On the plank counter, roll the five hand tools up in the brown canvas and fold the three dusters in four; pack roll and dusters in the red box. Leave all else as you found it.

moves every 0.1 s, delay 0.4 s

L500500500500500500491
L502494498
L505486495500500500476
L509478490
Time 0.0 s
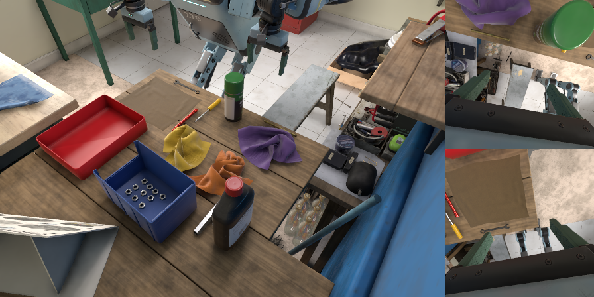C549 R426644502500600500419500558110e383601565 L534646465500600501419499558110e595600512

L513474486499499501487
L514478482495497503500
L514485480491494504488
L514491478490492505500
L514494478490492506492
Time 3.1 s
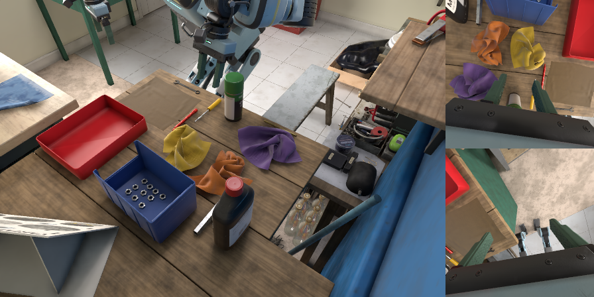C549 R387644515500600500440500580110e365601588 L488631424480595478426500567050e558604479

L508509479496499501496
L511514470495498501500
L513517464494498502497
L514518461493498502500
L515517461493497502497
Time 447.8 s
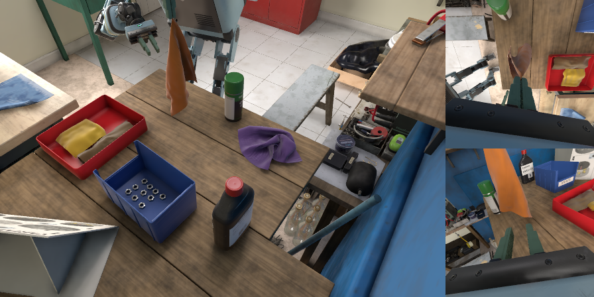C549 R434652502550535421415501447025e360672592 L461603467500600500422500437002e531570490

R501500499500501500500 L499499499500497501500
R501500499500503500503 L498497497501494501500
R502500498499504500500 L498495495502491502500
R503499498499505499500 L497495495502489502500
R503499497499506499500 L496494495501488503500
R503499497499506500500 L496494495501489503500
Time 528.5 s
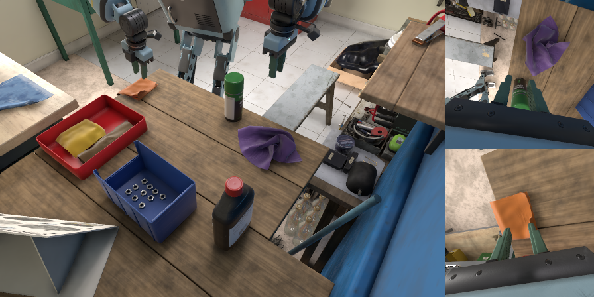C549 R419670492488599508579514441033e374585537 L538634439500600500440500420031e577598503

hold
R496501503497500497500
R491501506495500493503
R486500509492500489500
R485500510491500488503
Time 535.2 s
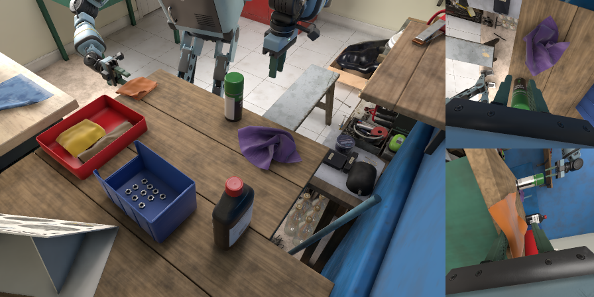C549 R403685502580505441504400496045e337653602 L538634439500600500440500420031e577598503

hold
hold
R500501500500499501493
R500502500500499501487
R500503500
R500503500501500501494
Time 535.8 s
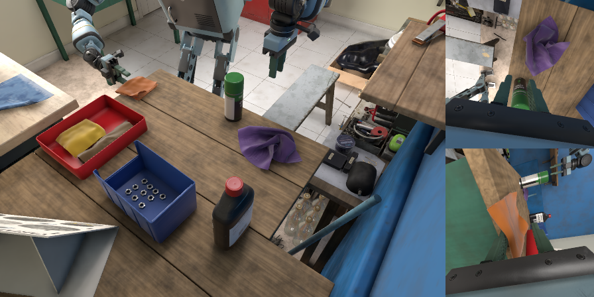C549 R404684502580511440508401493045e335649602 L538634439500600500440500420031e577598503

R500503500
R499503500500500501494
R500503500
R500502500500500500492
R500502500
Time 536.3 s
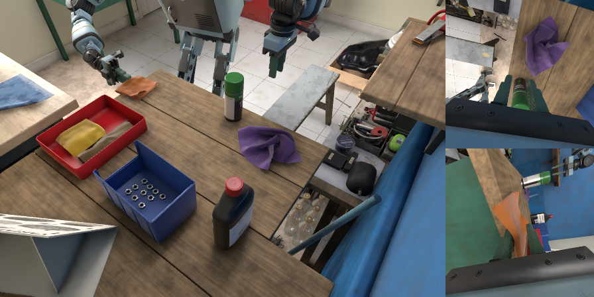C549 R404685502580512441510401493026e335649601 L538634439500600500440500420031e577598503

R499502500500500500494
R499503500500500501494
hold
R500501500
hold
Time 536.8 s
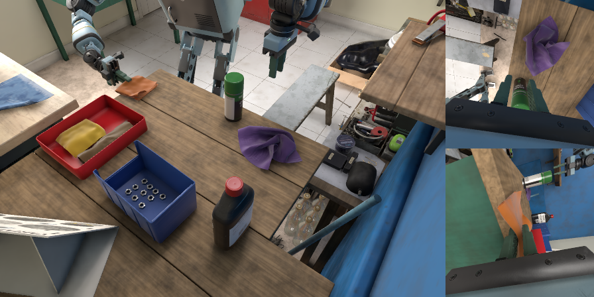C549 R403687502580513441510401493006e335650601 L538634439500600500440500420031e577598503

R500500500500500499490
hold
R500500500500500500500
hold
hold
hold
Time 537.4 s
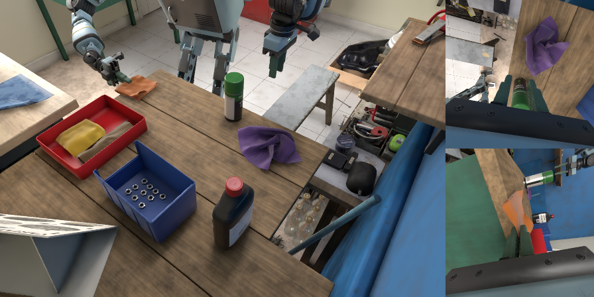C549 R403687502580513441511401493004e335650601 L538634439500600500440500420031e577598503

hold
R501494500501500501500
R501487500502500503500
R502481499503500504500
R503477499504500505500
R503475498505500505500
R502476497505501505500
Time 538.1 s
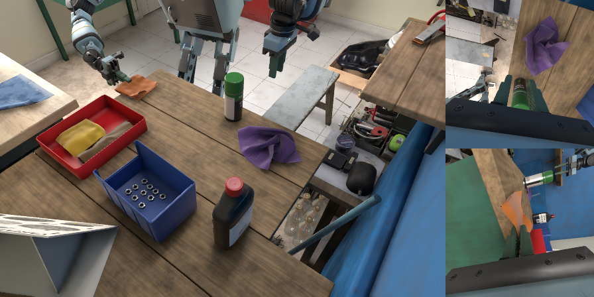C549 R403686502580515441512401492004e335649601 L538634439500600500440500420031e577598503

R502478495504505505500
R501479493503509504500
R502480492503512503500
R502480491503513502500
R501480491504513502500
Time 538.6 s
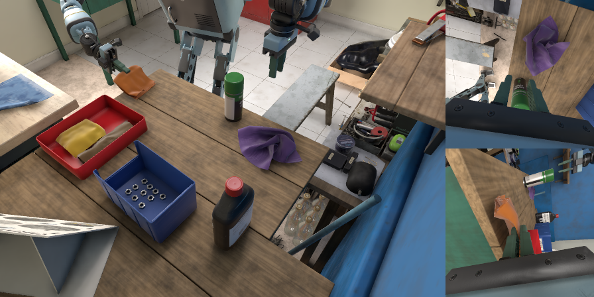C549 R405674501577526441520403484004e328635597 L538634439500600500440500420031e577598503

R501481491504513503500
R501482490503514503500e503464479
R500482489503514503500
R500484488504513503500
R499485487504513503500
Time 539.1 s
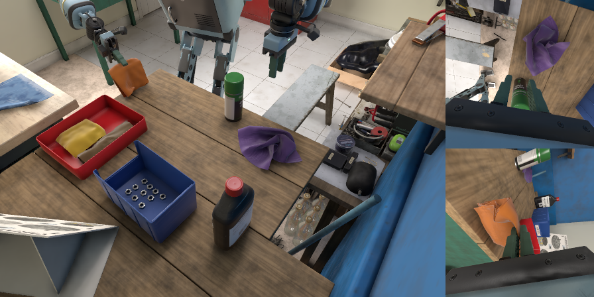C549 R405663496560533428520406473004e325617591 L538634439500600500440500420031e577598503

R499487486503514502500
R499488485502514501500
R498490485502514500500
R498491484502514500500
R498492482502514500500
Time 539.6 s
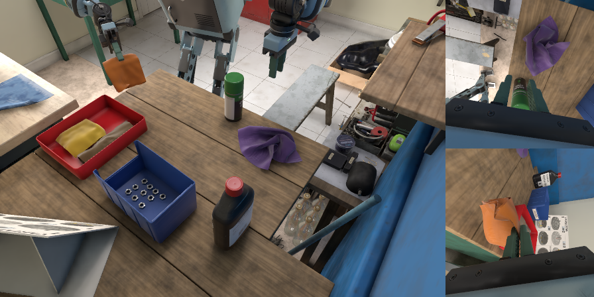C549 R405654490539541417517409463004e328600580 L538634439500600500440500420031e577598503

R497493481502514500500
R496494481502514500500e518489477
R497494482502514500500
R497493482502514501500
R496494482502514500500
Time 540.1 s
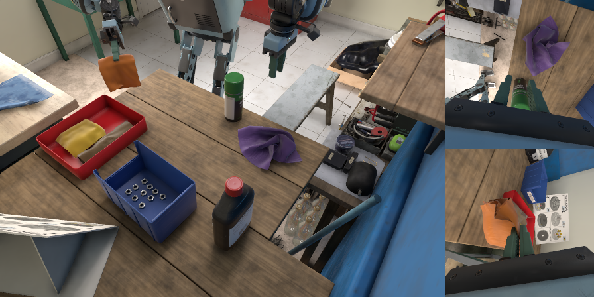C549 R404649481516544412507410456004e334594569 L538634439500600500440500420031e577598503

R496494482502514500500
R495495482502514500500
R495496482502514500500
R494497482502513500500
R492498479501511501500e518499485
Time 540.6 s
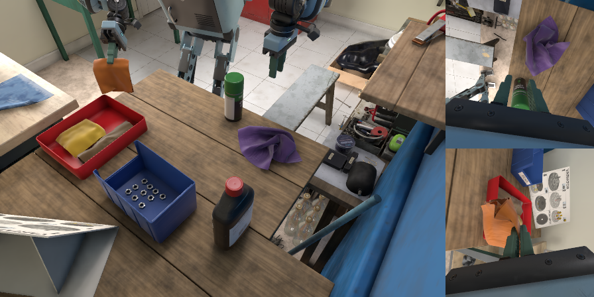C549 R402646471493547412495412453004e344589557 L538634439500600500440500420031e577598503

R491499476499510501500e517500486
R489501476498509500500
R488502476499509500500
R487502476499509500500
R488502477499508500500
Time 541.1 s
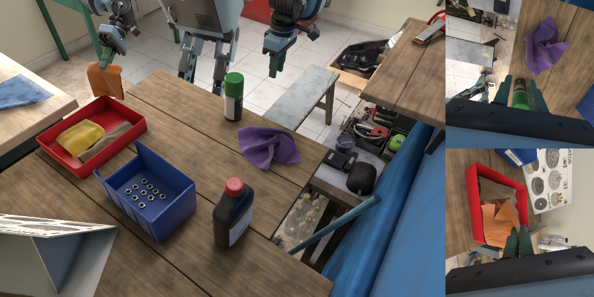C549 R398644461472550418485413453004e354588548 L538634439500600500440500420031e577598503

R488503477499508501500
R488502477499508501500e518505489
R488503477498509500500
R488503477498508500500
R488507479499506501500
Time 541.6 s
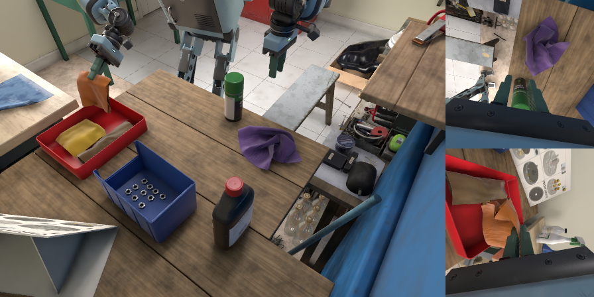C549 R391645448459548422478412458004e362592542 L538634439500600500440500420031e577598503

R488508480498505502500
R489511483497503502500
R491511486497501501500
R493509490498500501500
R495506493
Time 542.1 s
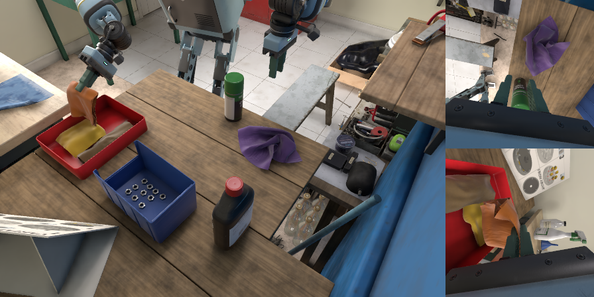C549 R385648436448545428474411463004e371597536 L538634439500600500440500420031e577598503

R497504497499500501500
hold
hold
hold
hold
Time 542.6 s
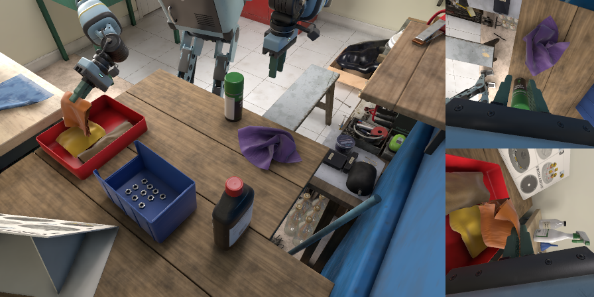C549 R381652430445542427475409467004e376604534 L538634439500600500440500420031e577598503

hold
hold
hold
hold
R501502500500500499500
R501505501
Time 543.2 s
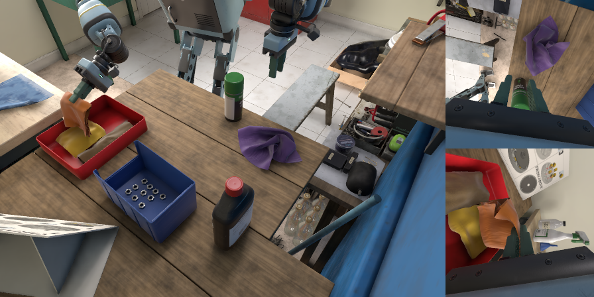C549 R381652430445541427476409467004e376604534 L538634439500600500440500420031e577598503

R500506501501500499500
R500506501
R501506501
R502507501500500499500
R501506501501500499500
R501505502e500499500
R501505502501500499500e500499500
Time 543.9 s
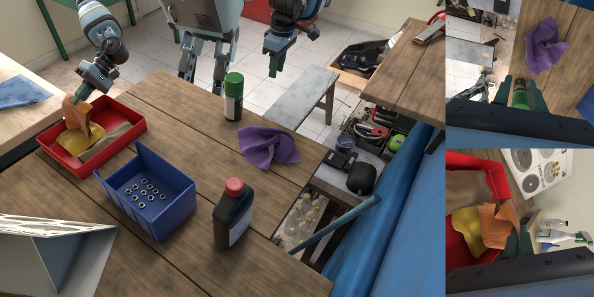C549 R381655430446542427475409466004e376605534 L538634439500600500440500420031e577598503

R502506502502500498500e501498500
R502505503503500498500e499499501
R503505504503500498500
R502506504503500497500
R502505503503500497500
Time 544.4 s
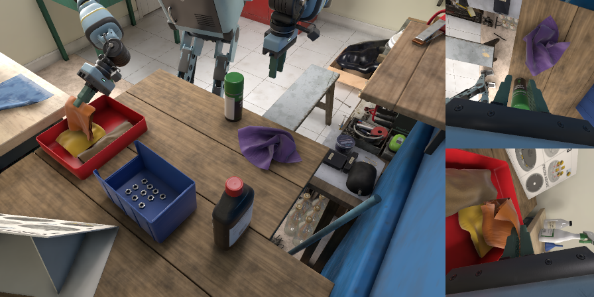C549 R382658431446544428473410465004e376606534 L538634439500600500440500420031e577598503

R503505504503500498500
R504505504503500498500
R503505504503500497500
R503504504503500497500
R503504504503500498500
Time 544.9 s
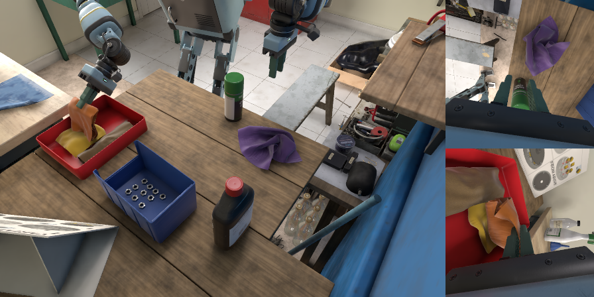C549 R383661433449550431470414460004e376606534 L538634439500600500440500420031e577598503

R503505504503500498500
R503505504504500497500
R503505504504500497500
R502504504503500497500
R503505504503500497500
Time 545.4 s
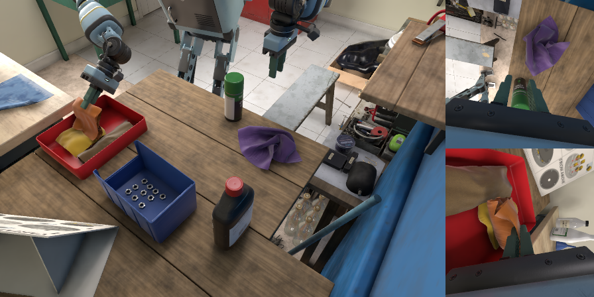C549 R385663435451556433466417455004e375606534 L538634439500600500440500420031e577598503

R503505504504500497500
R503505504504500497500
R503505503504500497500
R503505504504500497500
R503505504504500497500
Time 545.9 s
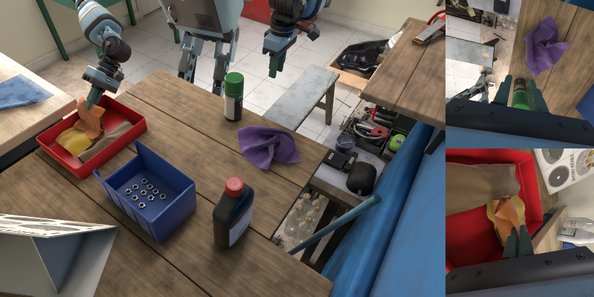C549 R386666437454563437462422450004e374606534 L538634439500600500440500420031e577598503

R503505504504500497500
R503505504504500497500
R503505504504500497500
R502505504504500497500
R503506504504500497500
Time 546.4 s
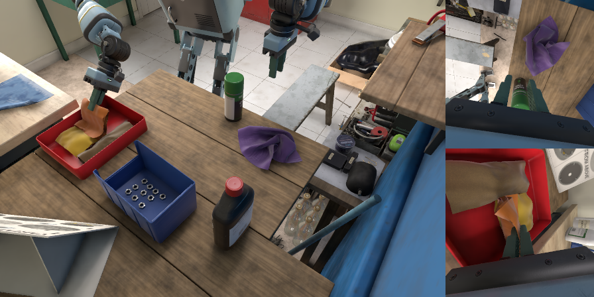C549 R388669439458570442458428444004e374607535 L538634439500600500440500420031e577598503

R503506504504500497500
R503505504504500497500
R503504503504500497500
R503505503504500497500e502497500
R503506504504500497500e502499499
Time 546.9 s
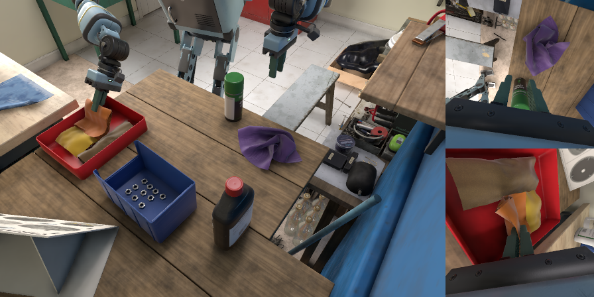C549 R389672442462576448454435439004e374608535 L538634439500600500440500420031e577598503

R503505504504500497500
R503506504504500497500
R503504504504500497500
R503505504504500497500
R502506504504500497500
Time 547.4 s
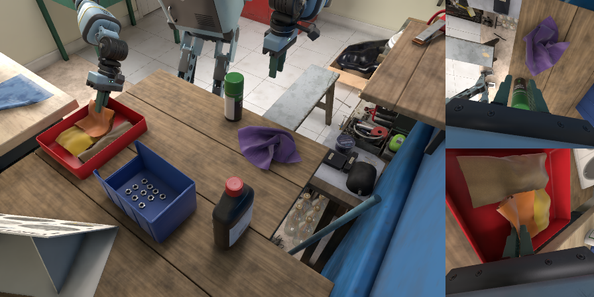C549 R391674443466582453451442435004e374608534 L538634439500600500440500420031e577598503

R502506504504500497500
R503505504504500497500
R503505503504500497500
R503505503504500497500
R502505503504500497500
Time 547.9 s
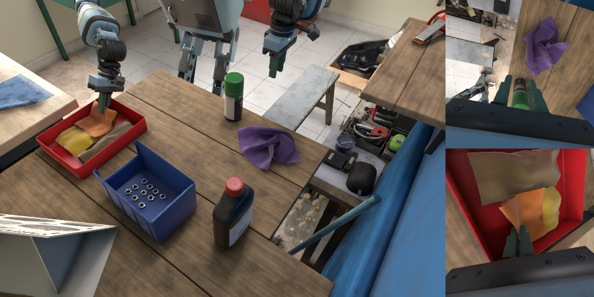C549 R392677446471586459448450431004e375610534 L538634439500600500440500420031e577598503

R503505504504500497500
R503505504504500497500
R503505504504500497500
R503505504504500498500
R502504503503500498500
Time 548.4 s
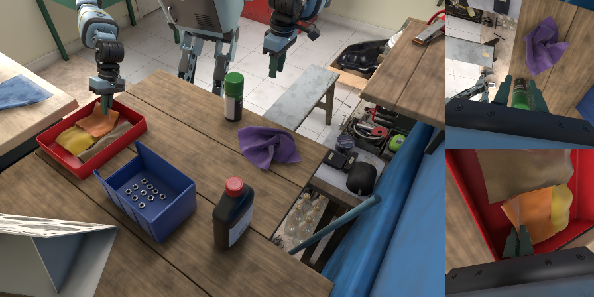C549 R394680447475591466446458427004e376612534 L538634439500600500440500420031e577598503

R501502501
hold
hold
hold
R500500500500500500510
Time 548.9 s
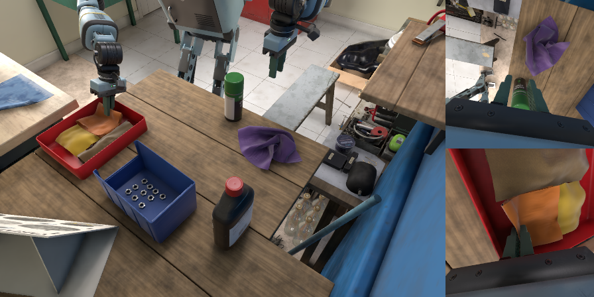C549 R395682449479594471444465425004e377613534 L538634439500600500440500420031e577598503

R500500500500500500506
hold
hold
hold
hold
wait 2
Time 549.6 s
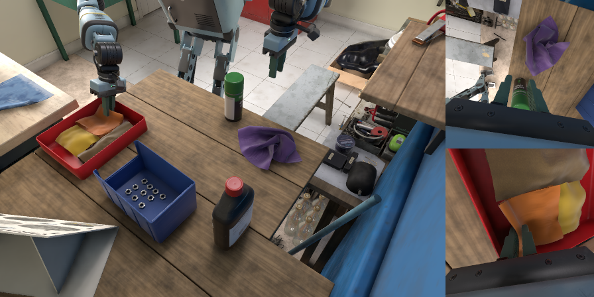C549 R395682449479594471444465425010e377613534 L538634439500600500440500420031e577598503

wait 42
R500500500500500500506
R500499500
R501498501
R501495502
R502492503
R501493502
hold
R500500500
hold
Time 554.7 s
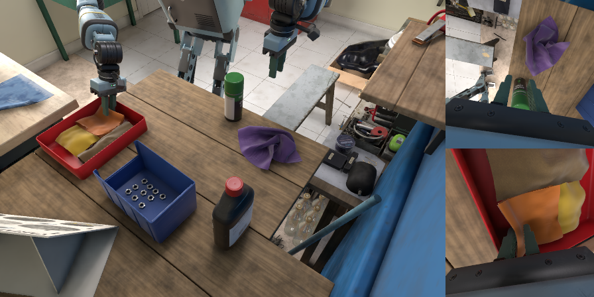C549 R395681450480594471444465425016e376613534 L538634439500600500440500420031e577598503

R501499500
R502492503
R504484505500500500503
R506475509e491482503
R508470513500500499503e487477506
R510471516497500494500
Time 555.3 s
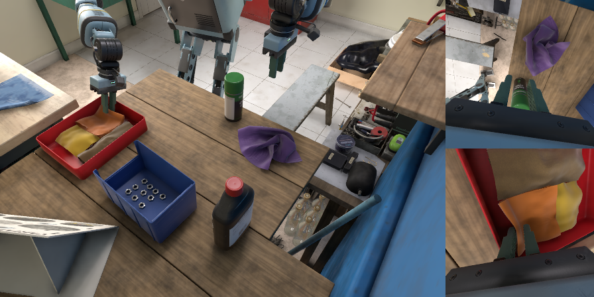C549 R396679450479594471444465425016e375612534 L538634439500600500440500420031e577598503

R511474519493501489503
R512476522492502486500
R513477523492502486500
R514482523491501486500
R514487522491501486500
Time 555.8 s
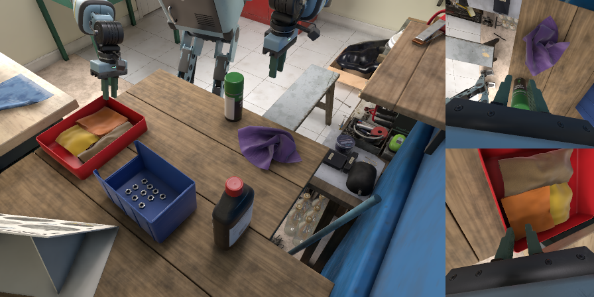C549 R400667455483594469443465426022e369603537 L538633439500600500440500420031e577598503

R513492522492501486500
R514494521492501486500e477507521
R515497522491501486500e479510521
R515498522491501486500e480514521
R514499523492501486500e482517521
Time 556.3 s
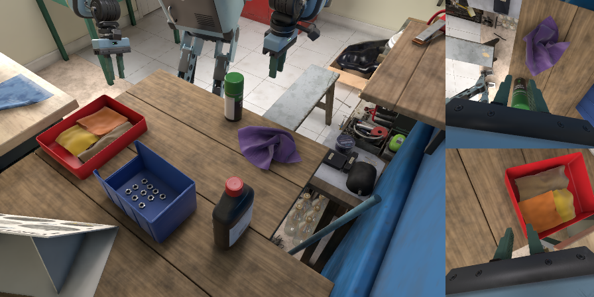C549 R407656468504589454432469433025e351602548 L538634439500600500440500420031e577598503

R514499523492502486500e484519521
R514497522491502486500e486520521
R514499523491501486500e488523521
R514498523491501486500
R513497522491501486500
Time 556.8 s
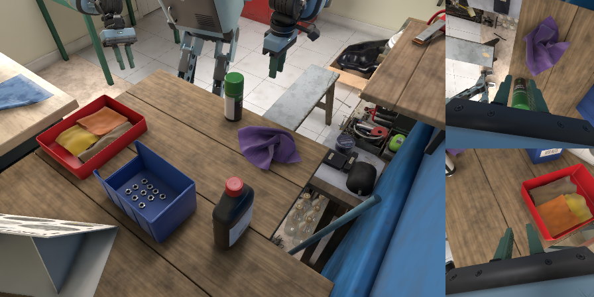C549 R414654479524577441424477439025e340608559 L538634439500600500440500420031e577598503

R513498523491501486500
R513498523491501487500
R512497521492501488500
R511497518493501489500
R508498514495501491500
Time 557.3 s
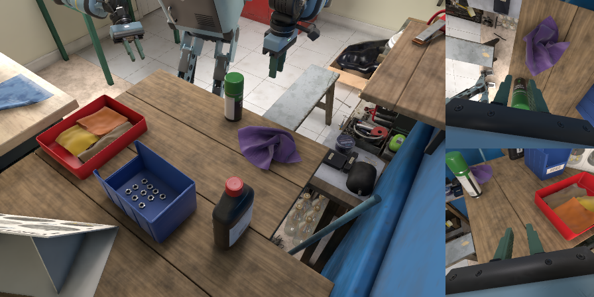C549 R422653491540557428417488445025e334621571 L538634439500600500440500420031e577598503

R505499509496501494500
R503499505
R501500502499500499500e499499501
Re499497500
hold
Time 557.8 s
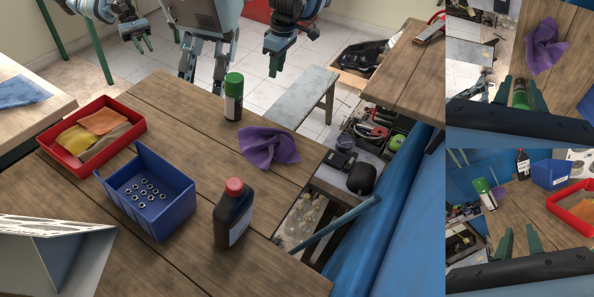C549 R428651502548538421415499448025e333636581 L538634439500600500440500420031e577598503

hold
L501500501 B500500499
L503500502500499500500 B500500497
L506500503500498500500 B500501494
L509500505500498500500 B500502492
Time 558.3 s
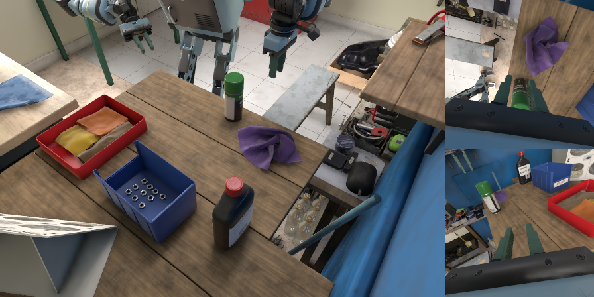C549 R428651503549534420415500448025e333637583 L538634439500600500440500420031e577598503

L511500506500498500500 B500502489
L514500507500497500500 B500502487
L515500508500497500500 B500502485
L517500510500497500500 B500503483
L518500511500496500500 B500503481
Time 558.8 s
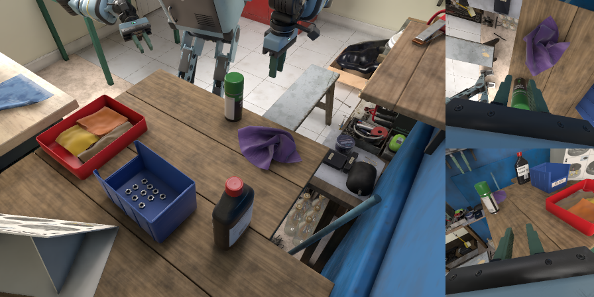C549 R427651504547534419414500450025e334637585 L538634439500600500441500419031e578598503

L520500512501496500500 B501503479
L521500512501496500500 B501503478
L521500512500496500500 B500504478
L523500513500495500500 B500504477
L524500514500495500500 B500504476
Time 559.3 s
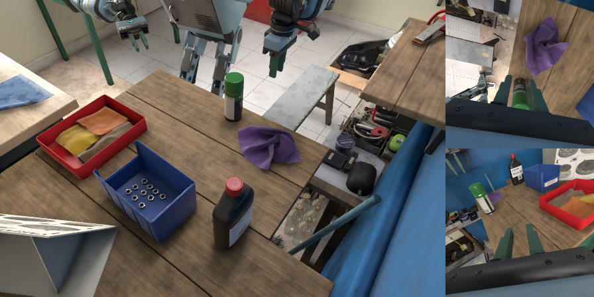C549 R422651506542535416411500455025e334637592 L538634439500600500441500419031e579599502

L523500513500495500500 B500504476
L522500513500496500500 B500504477
L522500513500496500500 B500504477
L522501513500496500500 B500503477
L520500512501496500500 B501503479
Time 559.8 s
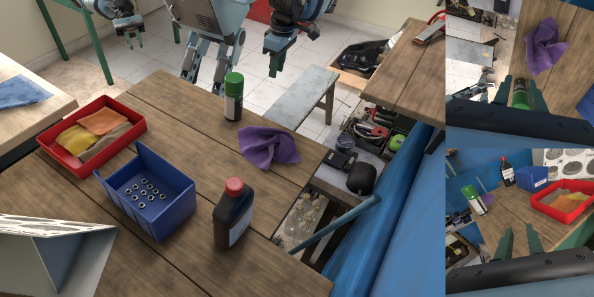C549 R416651510535534413407500463025e335637603 L538634439500600500441500420031e580601500

L519500511501496500500 B501503480
L518500509500496500500 B500503481
L517500509500496500500 B500503483
L515499509500497500500 B500503486
L512500507500498500500 B500502488
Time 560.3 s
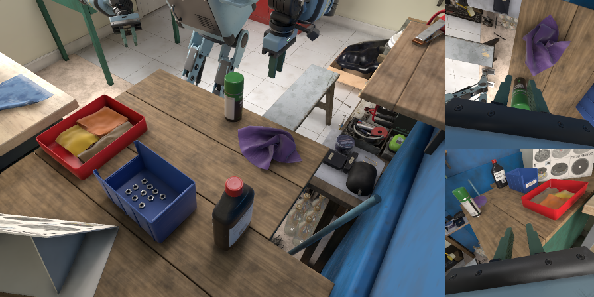C549 R409651514527534410404500471025e337637614 L537633439500600500440500420031e581603499

L509501505500498500500e506504506 B500502489
L507500504e504505503 B500501491
L506500503500499500500 B500501494
hold
hold
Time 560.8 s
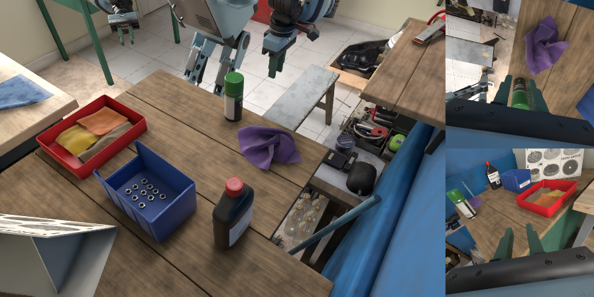C549 R406651517522535409403500476025e339637621 L537634439500600500440500420031e581604498

hold
R500500500
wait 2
L502503497500504500500
L505506493500509500500
L507509489500513500500
L509510487500516500500
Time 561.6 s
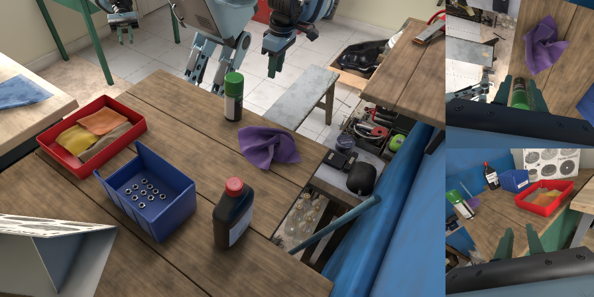C549 R405651517521535408402500478025e340637623 L537634439500600500440500420031e581606497

L509511486500517500500
L509511486499518500500
L509511486499517499500
L509510486500517499500
L509511486500517500500
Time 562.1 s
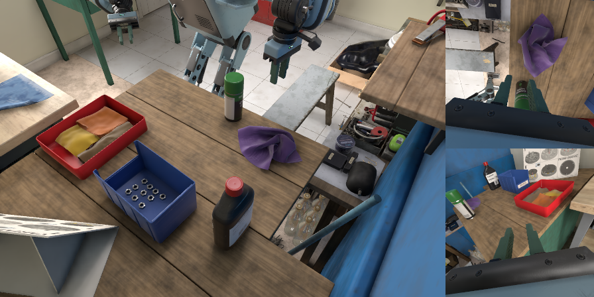C549 R405651517521535408402500478025e340637623 L540637435499600500427500432031e580605497

L509511486500517500500
L510511486499517500500
L509511486499517500500
L509511487500517500500
L508512487500518500500
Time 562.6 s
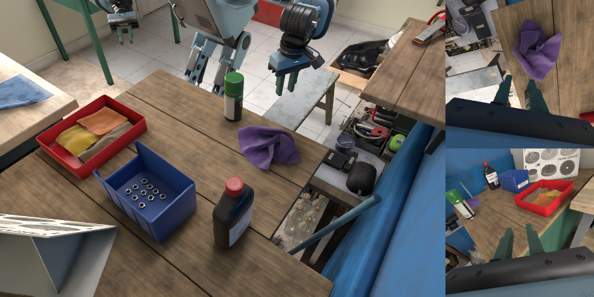C549 R405651517521535408402500478025e340637623 L545643427500600500409500459031e579605495

L508513486500517500500
L508514486500517500500
L509516485499517501500
L509519484500517501500
L509520484500517502500
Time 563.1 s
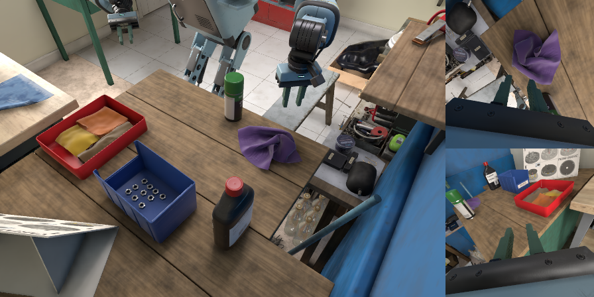C549 R405651517521535408402500478025e340637623 L550649420499600500400499490031e576605492

L508521484500517502500
L508521485500517502500
L508521485500517502500
L508519486500516501500
L506516488500514501500
